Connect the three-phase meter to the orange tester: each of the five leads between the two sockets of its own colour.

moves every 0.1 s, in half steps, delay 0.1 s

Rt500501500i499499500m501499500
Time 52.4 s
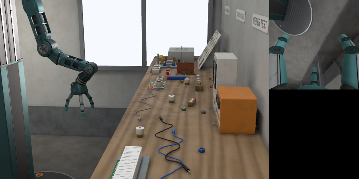C514 R425642721500600500597500476148t500416653i573542653m427542653e384557731

Rt500506500i492496501m508496501
Rt500525506i476486506m524486506
Rt500536507i476486505m524486505
Rt500536504i476486503m524486503
Rt500540497i483490500m517490500
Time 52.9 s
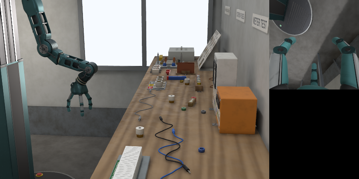C514 R425642721500600500597500476107t500439658i554531657m446531657e384557731

Rt500542488i487493498m513493498
Rt500540481i491495497m509495497
Rt500536475i493496497m507496497
Rt500530472i493496497m507496497
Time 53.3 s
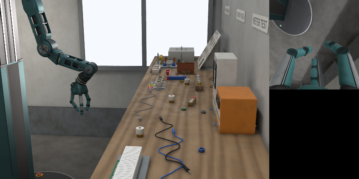C514 R425642721500600500597500476043t500492648i535520656m465520656e384557731

Rt500523475
Rt500516480
Rt500508485i499500499m501500499
hold
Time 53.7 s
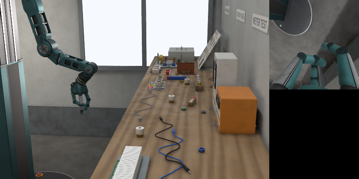C514 R425642721500600500597500476045t500526616i529517653m471517653e384557731

R500496500t500500494
R500490500t500499496e500490500
R500488500t500499497e500486500
Re502490501
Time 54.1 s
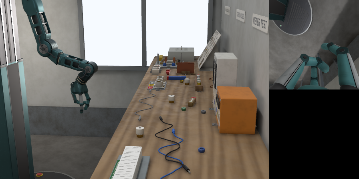C514 R425641721500600500597500476047t500529605i528516653m472516653e383557731

hold
hold
R502496505500492496500
R504492512499484493500t500500501
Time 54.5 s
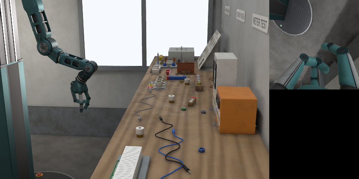C514 R425640721500600500597500476046t500529604i528516653m472516653e384555731

R503488519496476488500
R504484521496470483500t500501502
R504484523497468481500t500501502
R506486522497468481500
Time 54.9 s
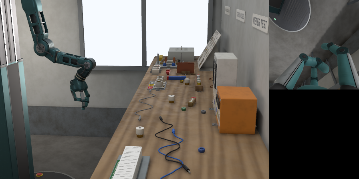C514 R426638724509600499599491493047t500529605i528516653m472516653e377557734

R506486522497468481500
R506486522497468481500
R508484523498468484500
R510482523498466488500
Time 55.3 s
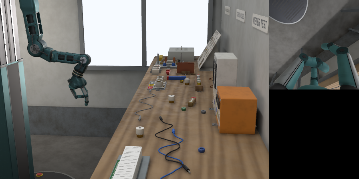C514 R428635729523597500596477517047t500530606i528516653m472516653e368558736

R510480523499464493500
R510480523498464495500
R512482524498464495500
R512482524500464496500
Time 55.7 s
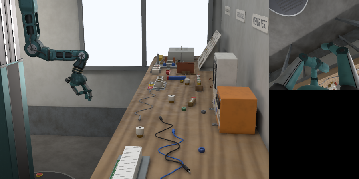C514 R430630735529596506586472542047t500530606i528516653m472516653e364558736

R513480522501464498500
R513478522501462498500
R514476523501462498500
R513478522501464498500
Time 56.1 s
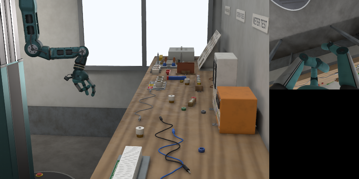C514 R433626740528595514570470565047t500530606i528516653m472516653e364558736

R514478523500464500500
R513476522499462502500
R510476523501462503500
R506476524504464501500
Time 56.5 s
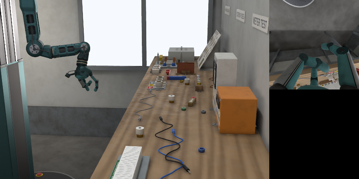C514 R436621745523595521549470582047t500530606i528516653m472516653e366558736

R503478525504464501500
R500480526503464503500
R500480528505464504500
R498482527506464502500
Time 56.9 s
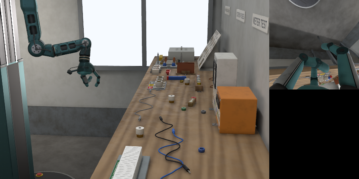C514 R436616751514595528525469592047t500530606i528516653m472516653e368558737

R495484528506464502500
R493484527507464503500
R493484527507464503500
R493484529506464502500
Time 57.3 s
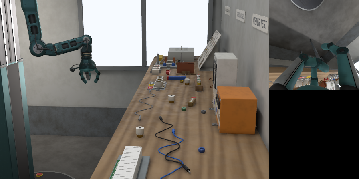C514 R435612757503594535500465594047t500530606i528516653m472516653e369558737

R491484529506464502500
R491484527508464501500
R493482527508464501500
R493482527507464503500
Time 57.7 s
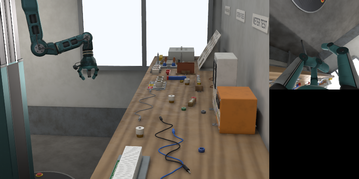C514 R433608764491592539475460588047t500530606i528516653m472516653e371557738

R493480527507464503500
R493480527507464503500
R493478527507464503500
R495476524505464504500
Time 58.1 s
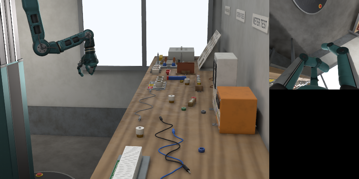C514 R431604770478589539453455576047t500530606i528516653m472516653e374557739

R496478520505470504500
R496484516505476504500
R498490510504484501500
R499494504502492501500
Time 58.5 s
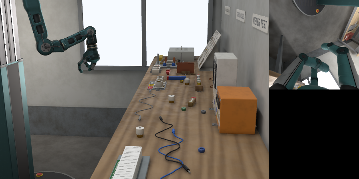C514 R429599774467587536438451561047t500530606i528516653m472516653e378557741

hold
hold
hold
hold
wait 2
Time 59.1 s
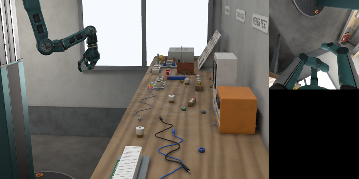C514 R429599775466587536436450559047t500530606i528516653m472516653e378556741

hold
B504500497
B511500492
B519500485
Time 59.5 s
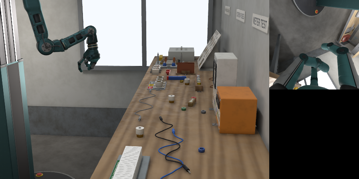C514 R429599775466587536436451559047t500530606i528516653m472516653e379556741

B527499479
B534499473
B541499469
B547499465
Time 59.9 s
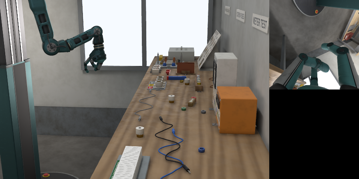C514 R442599766468587538440451563047t500530606i528516653m472516653e389556736

B553498460
B558498455
R503500497 B562497453
B565497450
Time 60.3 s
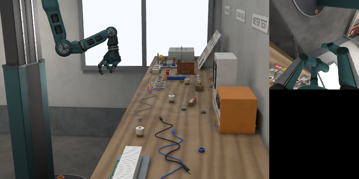C514 R466599748473587541448451570047t500530606i528516653m472516653e410556724

B567497449
B569496448
B571496446
B571496448
